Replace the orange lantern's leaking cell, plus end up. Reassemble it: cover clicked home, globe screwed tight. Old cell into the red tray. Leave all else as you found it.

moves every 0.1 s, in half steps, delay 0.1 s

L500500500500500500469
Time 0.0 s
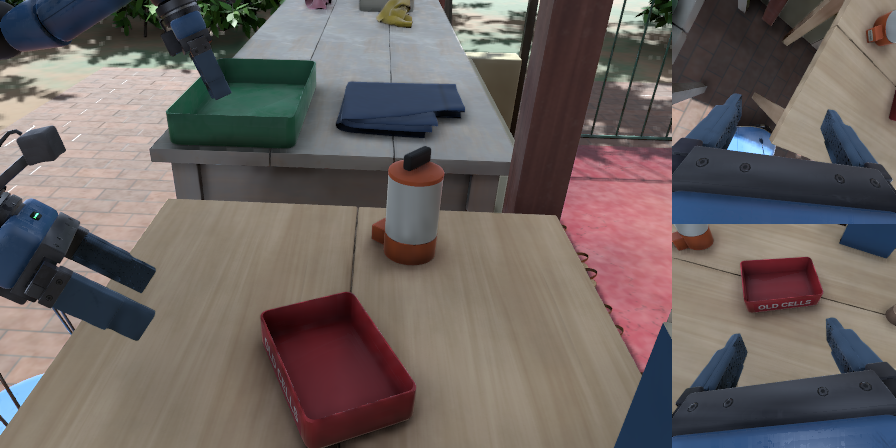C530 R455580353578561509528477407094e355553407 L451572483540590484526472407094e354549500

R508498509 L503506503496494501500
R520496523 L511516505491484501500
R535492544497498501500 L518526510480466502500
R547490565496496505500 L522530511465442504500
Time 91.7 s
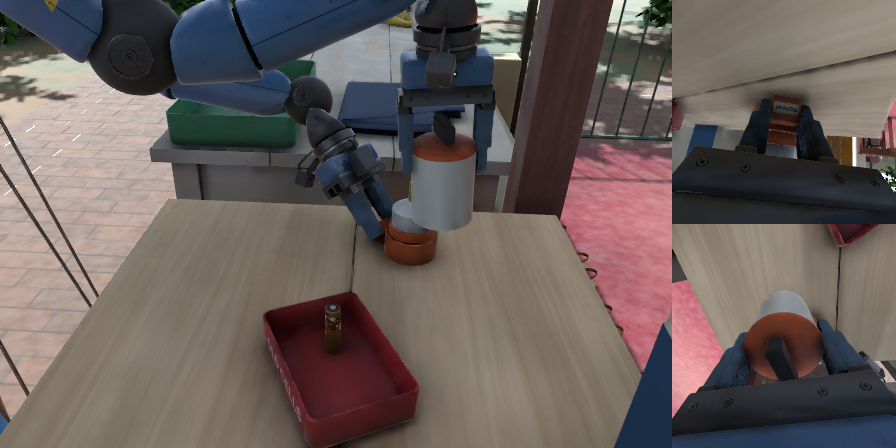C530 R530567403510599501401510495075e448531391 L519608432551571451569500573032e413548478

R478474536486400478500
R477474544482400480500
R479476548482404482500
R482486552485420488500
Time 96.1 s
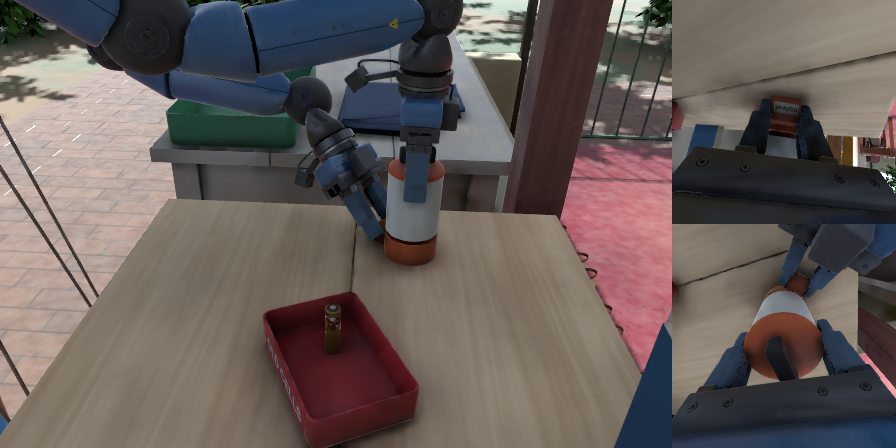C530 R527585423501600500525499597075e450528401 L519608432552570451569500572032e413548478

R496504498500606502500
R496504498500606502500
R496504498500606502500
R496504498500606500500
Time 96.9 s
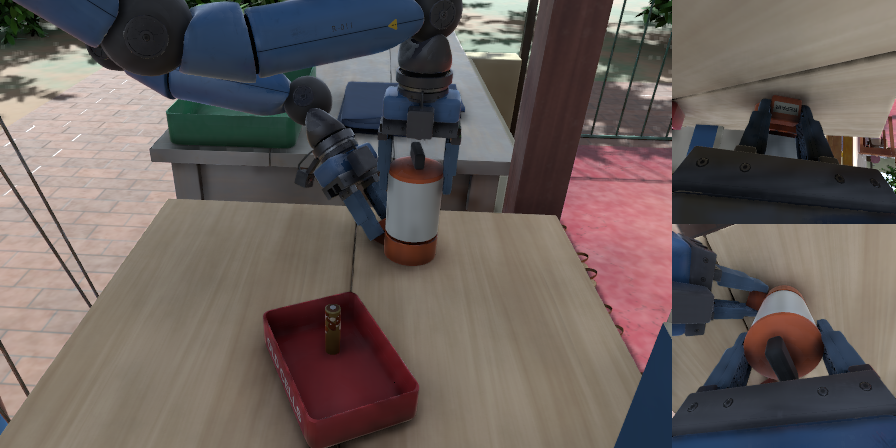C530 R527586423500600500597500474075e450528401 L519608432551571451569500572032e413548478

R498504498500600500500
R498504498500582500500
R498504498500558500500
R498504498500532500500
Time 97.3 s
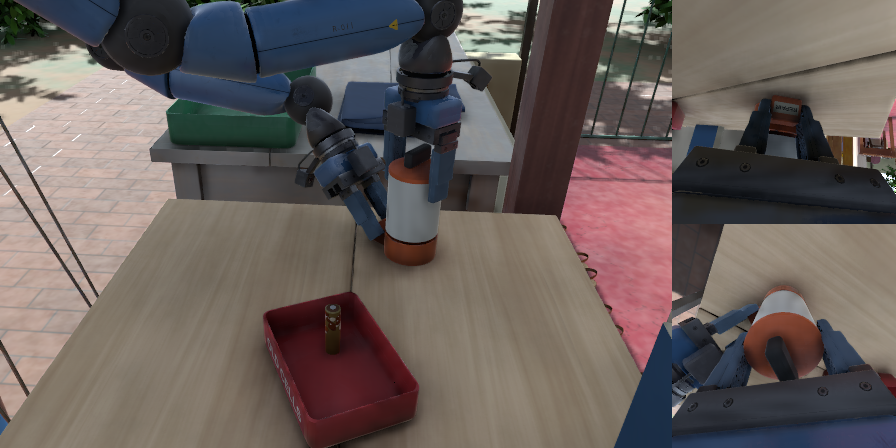C530 R526586423500600500556500417075e450528401 L519608432551571451569500572032e413548478

hold
hold
R498506498500500500514
hold
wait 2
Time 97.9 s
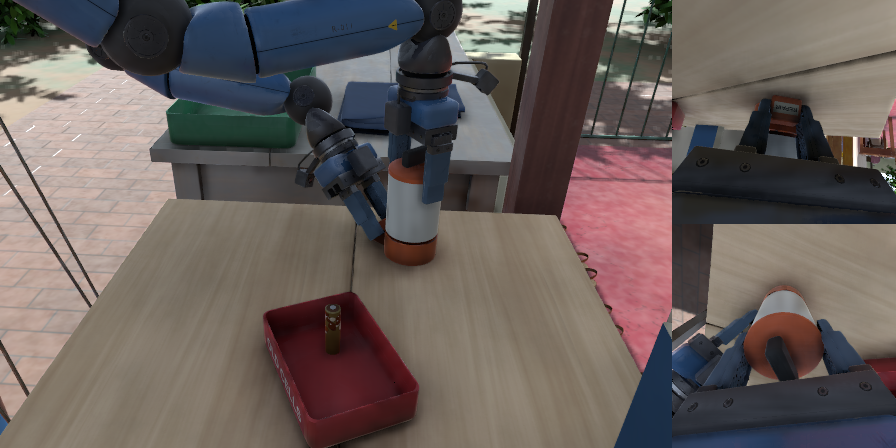C530 R526586423500600500544500410075e449528401 L519608432551571451569500572032e413548478

hold
hold
R500496500500496500500
R500494502500478500500
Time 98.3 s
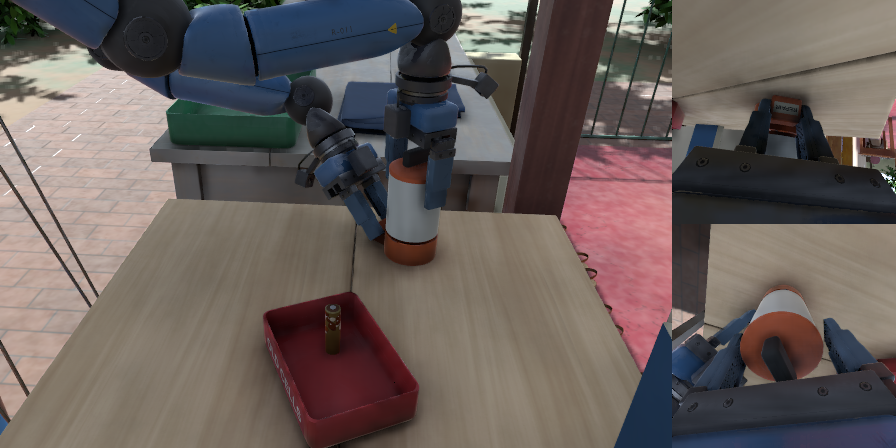C530 R526587423500600500544500410089e449528401 L519608432551570451569500572032e413548478

R500494502500454500500
R500498500500426500500
R500498500500406500500
R500498500500398500500
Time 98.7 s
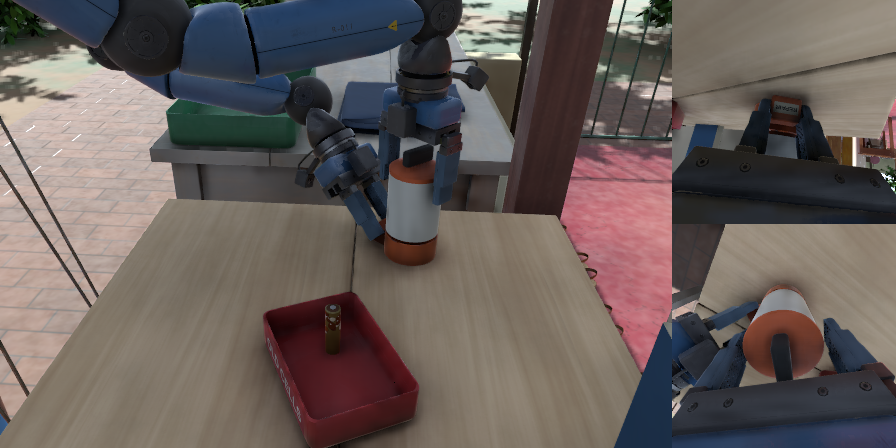C530 R526586423500600500571500430089e449528401 L519608432551570451569500573032e413548478

R500500500500396500500
R500500500500396500500
R500500500500396500500
R500500500500396500500
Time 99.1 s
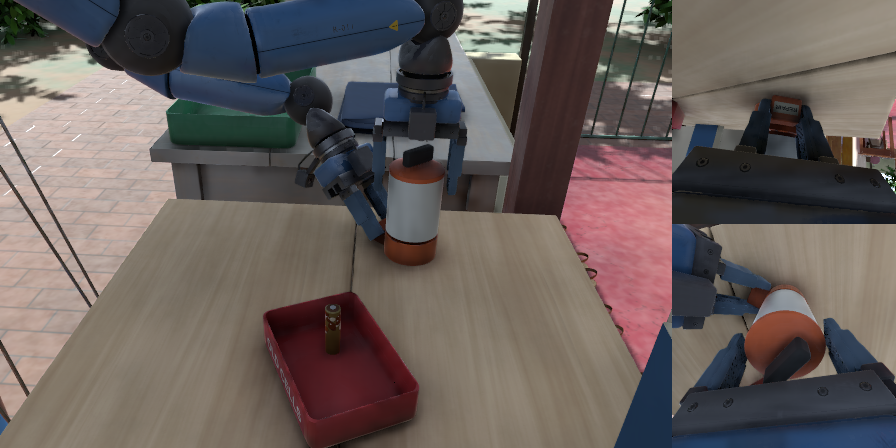C530 R526586423500600500600500500089e450528401 L519608432551570451569500573032e413548478

R500500500500396500500
R500498500500396498500
R498498500500394500500
R498500500500396500500
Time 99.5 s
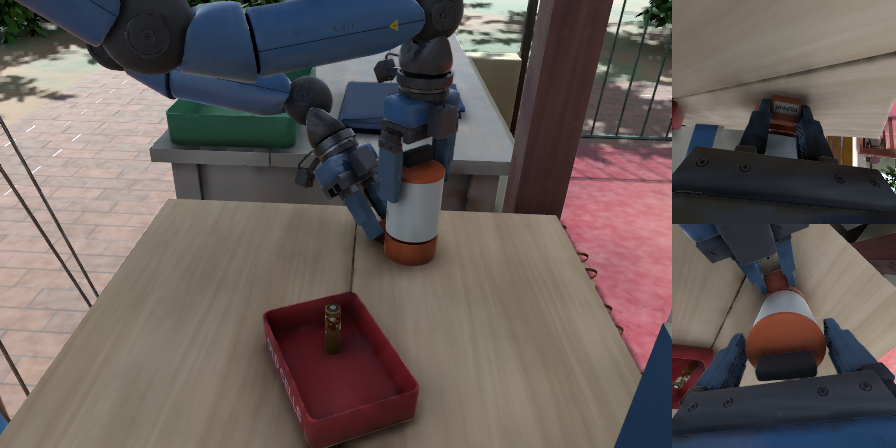C530 R526586423500600500570500571089e449528401 L519608432551570451569500572032e413548478

R500500500500396500500
R500500500500396500500
R500500500500396500500
R500500500500396500500
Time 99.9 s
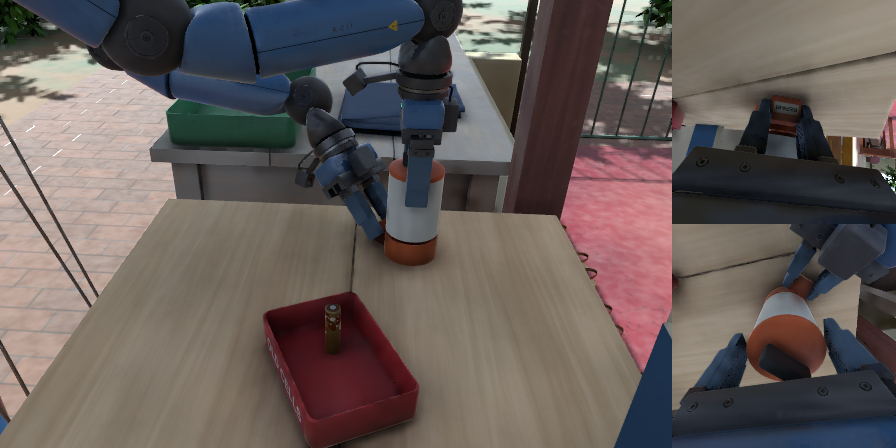C530 R526586423500600500498500600089e449528401 L519608432551570451569500573032e413548478

R500498500500396500500
R500498500500396500500
R500500500500396500500
R500500500500396498500
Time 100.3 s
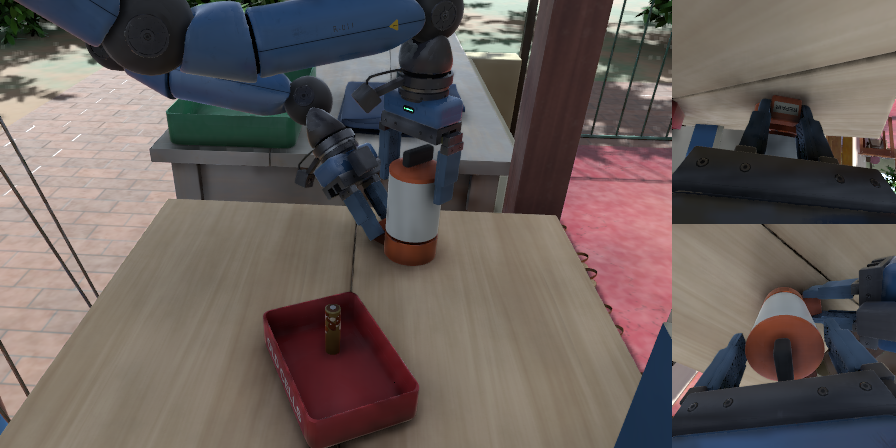C530 R526586423500600500428500569089e450528401 L519608432551570451569500573032e413548478

R498500500500396498500
R498500500500396500500
R500498500500396500500
R500498500500396500500
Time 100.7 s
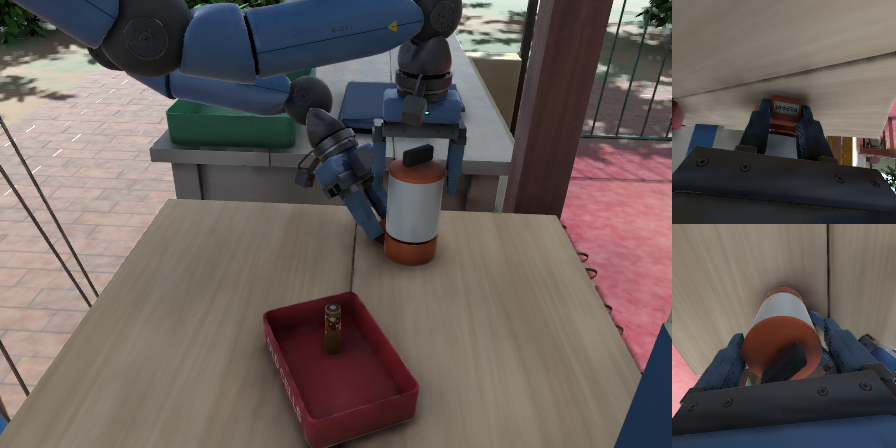C530 R526586423500600500400500497089e449528401 L519608432551570451569500573032e413548478

R500500500500396500500
R500500500500396498500
R500500500500396498500
R498500500498396500500
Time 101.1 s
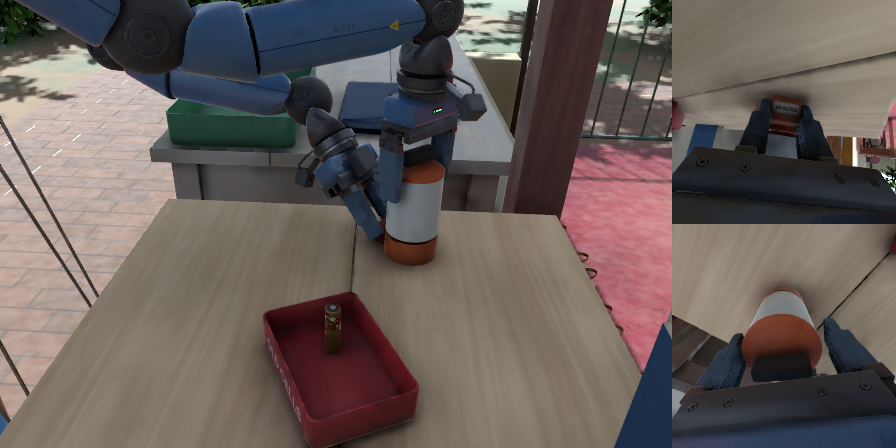C530 R526586423500600501432500427089e449528401 L519608432551570451569500572032e413548478

R500498500500400500500
R500498500500420500500
R500500500500444500500
R500500500500470500500
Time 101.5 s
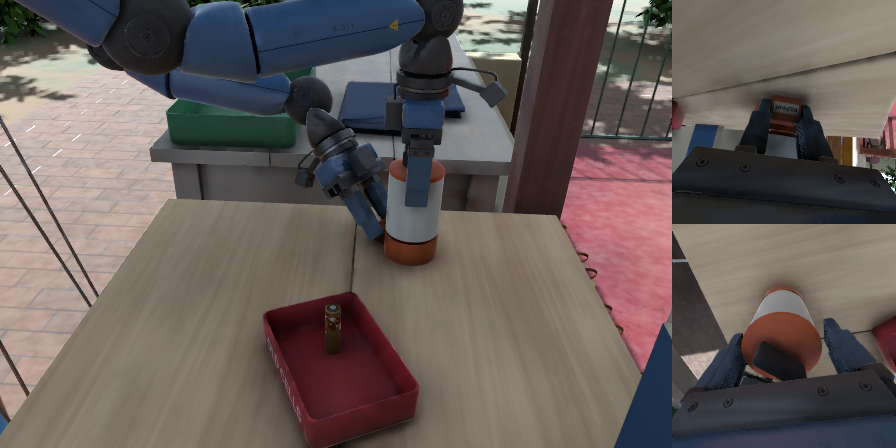C530 R526586423500600500497500400089e450528401 L519608432551570451569500573032e413548478

hold
hold
R498500500500500500479
hold
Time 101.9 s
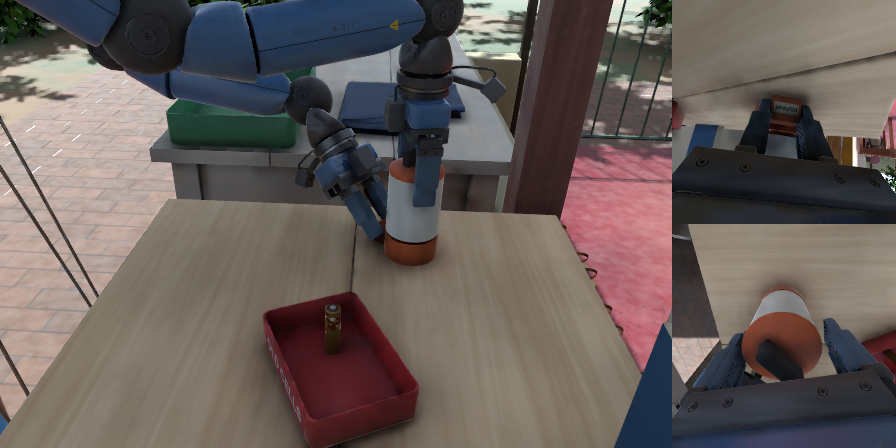C530 R526586423500600500510500401089e450528401 L519608432551570451569500573032e413548478

R500500500
hold
hold
hold
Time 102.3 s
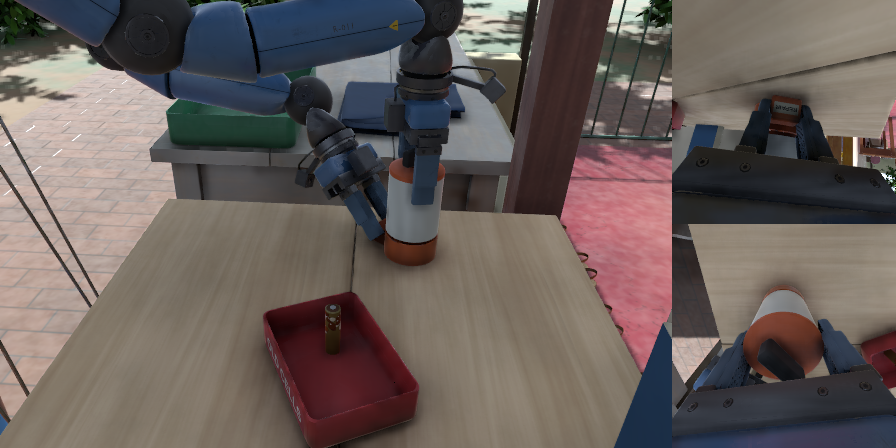C530 R526586423500600500511500401076e450528401 L519608431551571451569500572032e413548478

R500498498500504500500
R500498498500524500500
R500500498500548500490
R500500498500574500500
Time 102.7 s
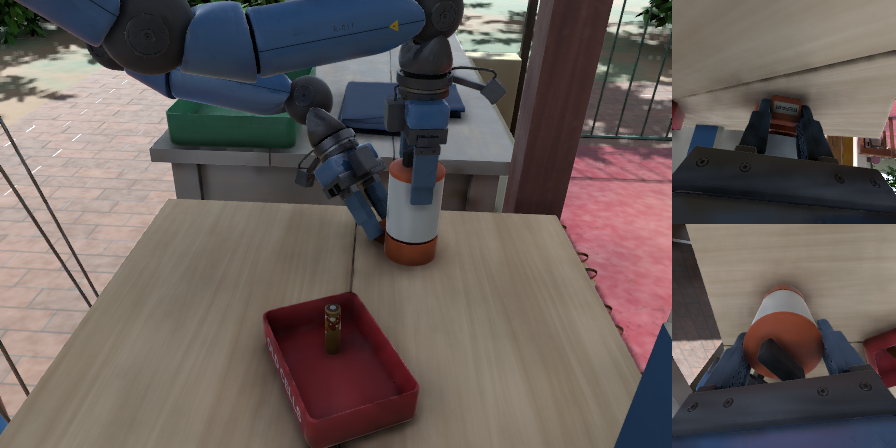C530 R526586423500600500503500400076e450528401 L519608431551571451569500572032e413548478

R500500498500594500500
R500500498498604500500
R500500498498606500500
R498500498500606500500
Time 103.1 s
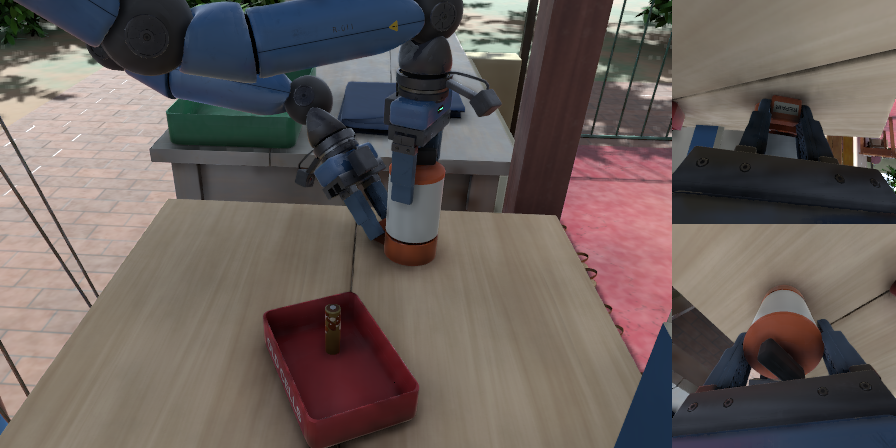C530 R526586423500600501442500419076e450528401 L519608431551571451569500572032e413548478

R498500496500606500500
R498500496500604502500
R498500496498606502500
R498500498498606502500
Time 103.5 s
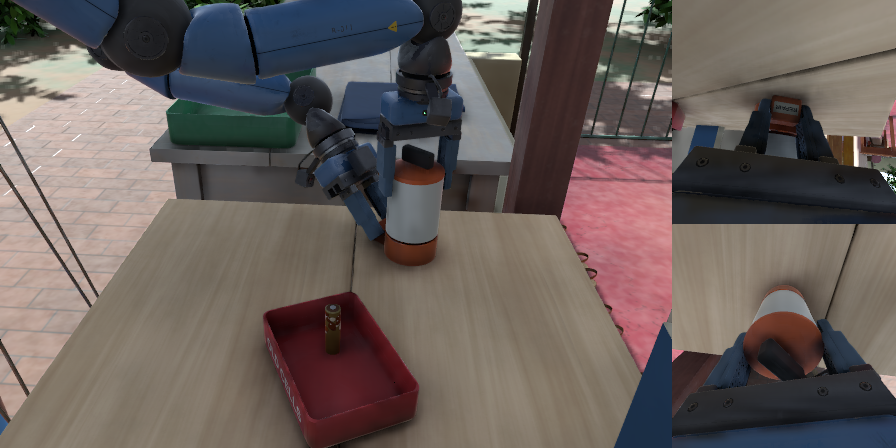C530 R526586423500600501401501484076e449528401 L519608431551571451569499572032e413548478

R498500498500606502500
R498500498500606502500
R496500498500606502500
R496500498500606502500
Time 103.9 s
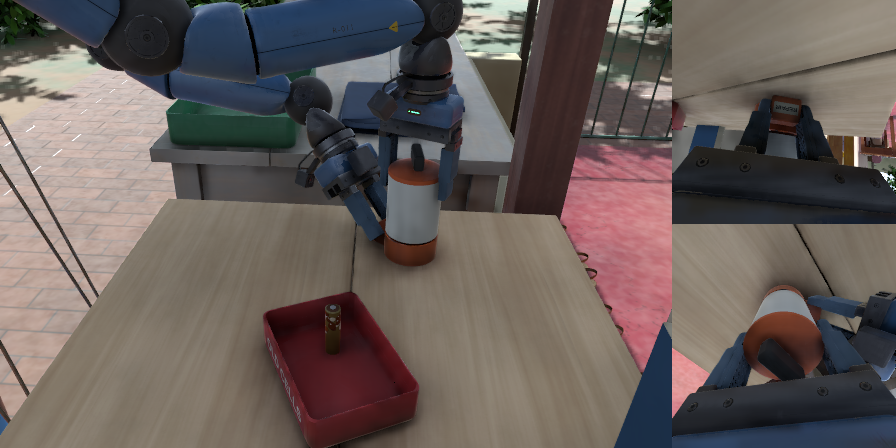C530 R527586423500600501419500559076e449528401 L519608431551571451569499572032e413548478

R496500498500606502500
R496500498500604502500
R496500498500604502500
R496500500500606502500
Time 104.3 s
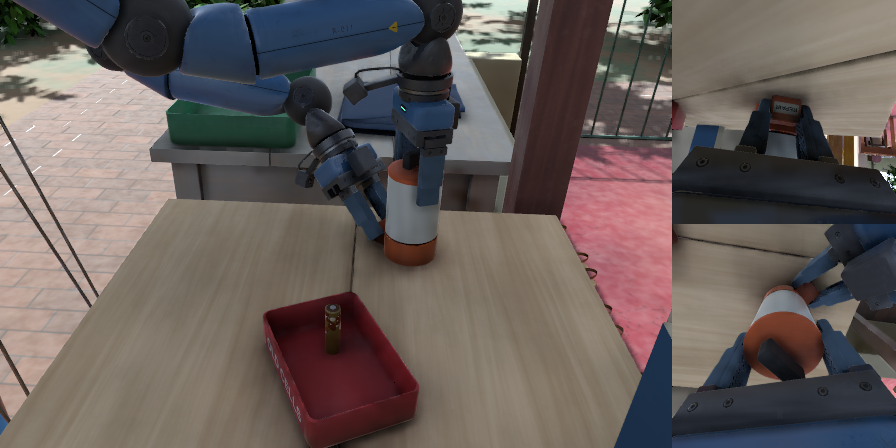C530 R527586423501600500485500599076e449528401 L519608431552570451569499572032e413548478

R496500500500606502500
R496500500500606502500
R496500500500606502500
R496500500500606502500
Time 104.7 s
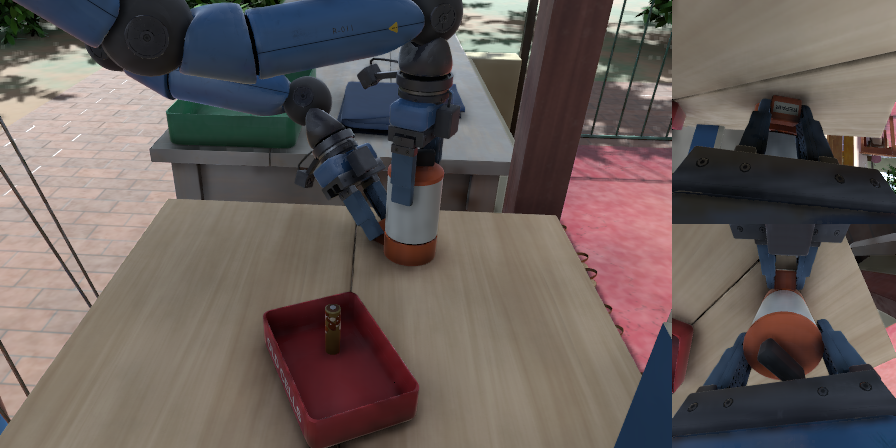C530 R527586423500600500560500580076e449528401 L519608431551570451569500572032e413548478

R498500500500606502500
R498500500500604500500
R498500500500604500500
R498500500500604500500
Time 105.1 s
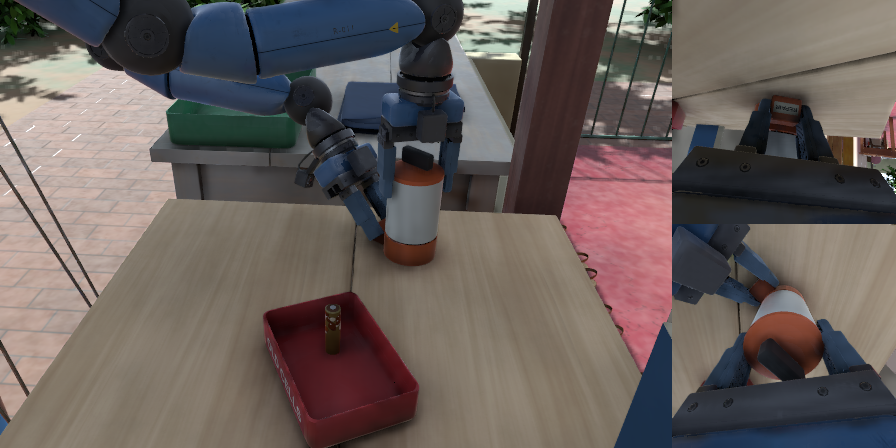C530 R527587423500600500599500512076e450528401 L519608431551570451569500572032e413548478

R498500500500604500500
R498500500500604500500
R500500500500600500500
R500500500500580500500
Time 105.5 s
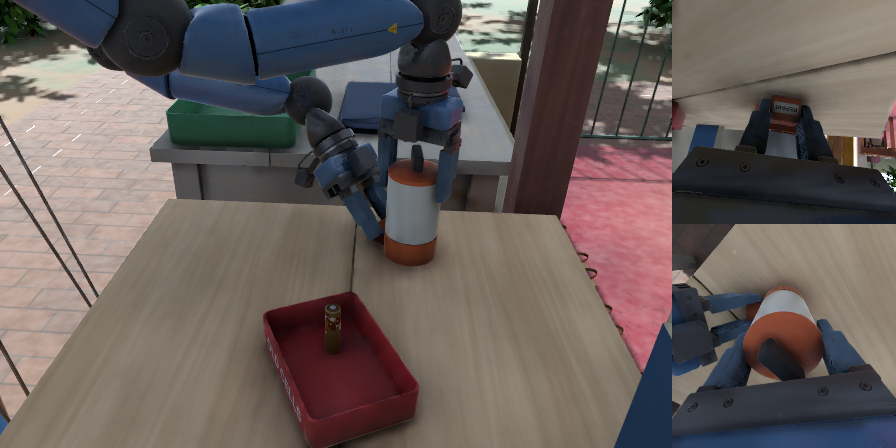C530 R526587423500600500579500438076e449528401 L519608431551570451569500572032e413548478

R500500500500556500500
R500498500500532500500
hold
hold
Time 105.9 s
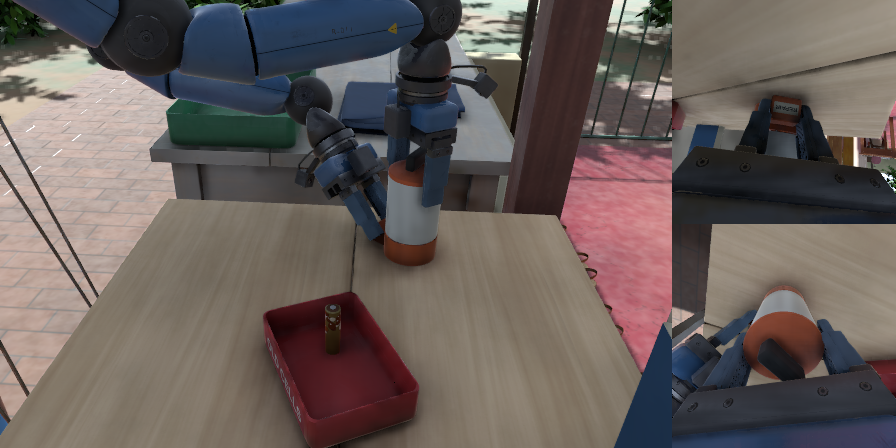C530 R526587423500600500544500410076e449528401 L519608431551571451569500572032e413548478

hold
R500498500500500500513
hold
hold
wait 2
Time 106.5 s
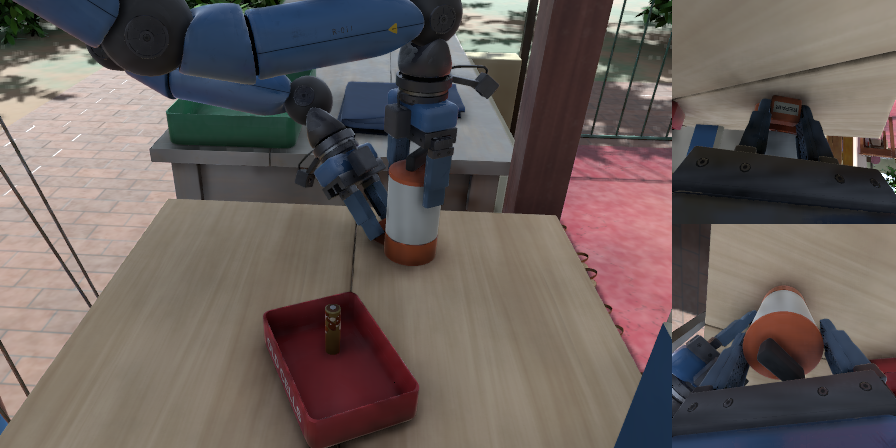C530 R526587423500600500543500410088e449528401 L519608432551571451569500572032e413548478

R498500500
R498500500500488500500
R500500500500466500500
R500500500500442500500
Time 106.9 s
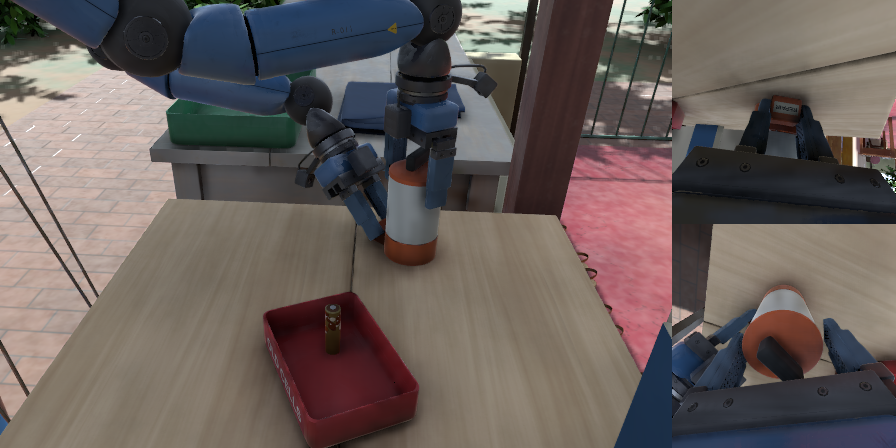C530 R526587423500600500549500413089e449528401 L519608432551570451569500572032e413548478

R500500500500420500500
R500500500500406500500
R500498500500400500500
R500498500500400500500
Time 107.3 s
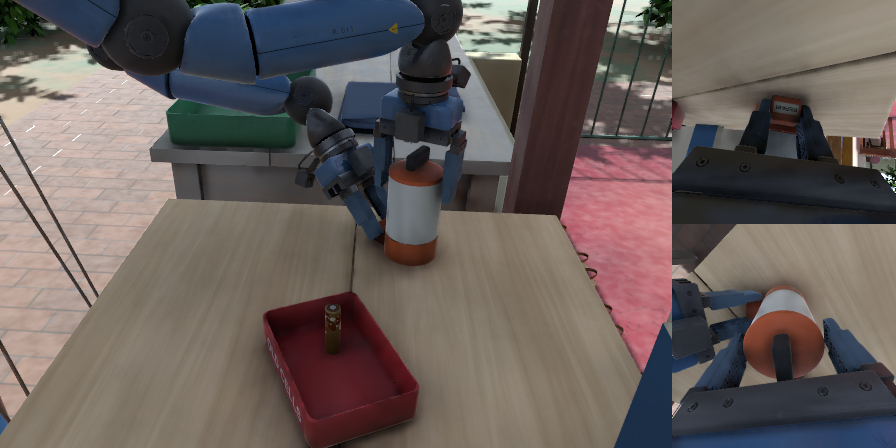C530 R526587423500600500591500458089e449528401 L519608432551570451569500572032e413548478

R500500500500400500500
R500500500500400500500
R498500500500400500500
R498500500500414500500
